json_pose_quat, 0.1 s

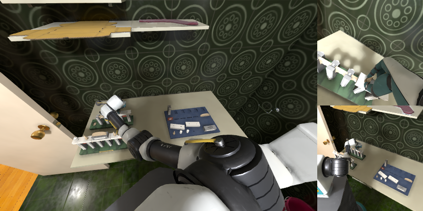R 668 -143 144, 7 12 -99, 87 -50 0, 4, tips 16 34 124, 16 60 125, 6 45 63, -10 43 56, -22 42 51. Base. Head -38 46. Camera 56 -52 764, 55 -43 -72, -62 -79 0
{"arm": {"position": [0.668, -0.143, 0.144], "rotation": [0.034, -0.864, -0.499, -0.060], "gripper": 0.004, "thumb": [0.016, 0.034, 0.124], "index": [0.016, 0.060, 0.125], "middle": [0.006, 0.045, 0.063], "ring": [-0.010, 0.043, 0.056], "little": [-0.022, 0.042, 0.051]}, "base": [0.000, 0.000, 0.000], "head": [-0.664, 0.800]}

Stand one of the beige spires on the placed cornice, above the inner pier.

{"arm": {"position": [0.668, -0.143, 0.143], "gripper": 0.000, "thumb": [0.017, 0.040, 0.123], "index": [0.017, 0.055, 0.124], "ring": [-0.010, 0.044, 0.055], "little": [-0.021, 0.041, 0.051]}}
